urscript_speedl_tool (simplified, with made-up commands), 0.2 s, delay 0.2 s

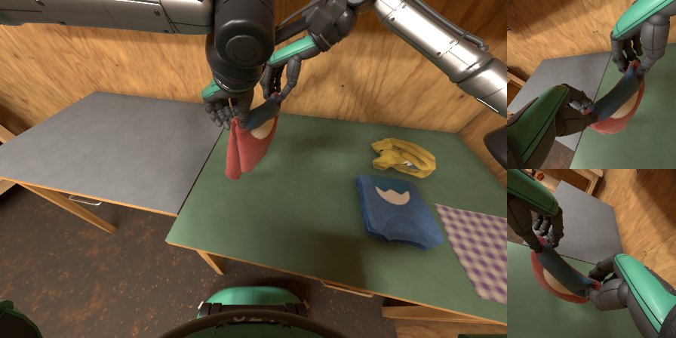R 60 212 399, -8 99 -13, -87 -1 50, 6, tips 15 46 122, 21 65 126, 4 68 124, -13 63 122, -27 64 109. L -23 215 301, 12 99 7, 50 0 -87, 4, tips 18 -53 123, 21 -73 126, 4 -72 125, -13 -65 121, -27 -70 109. Base. Head 0 43. Camera 1293, 0 77 64, 100 0 0

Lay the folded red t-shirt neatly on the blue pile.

right: speedl(in_tool([0.026, -0.127, 0.006, -0.03, -0.03, 0.37]), a=5)
right: rq_move(255)
right: set_thumb([0.000, 0.000, 0.000])
right: set_index([0.000, 0.000, 0.000])
right: set_middle([0.000, 0.000, 0.000])
right: set_ring([0.000, 0.000, 0.000])
right: set_little([0.000, 0.000, 0.000])
left: speedl(in_tool([0.024, 0.074, 0.001, -0.05, 0.00, 0.36]), a=5)
left: rq_move(255)
left: set_thumb([0.000, 0.000, 0.000])
left: set_index([0.000, 0.000, 0.000])
left: set_middle([0.000, 0.000, 0.000])
left: set_ring([0.000, 0.000, 0.000])
left: set_little([0.000, 0.000, 0.000])
set_base([0.000, 0.000, 0.00])
set_head([0.00, 0.00])
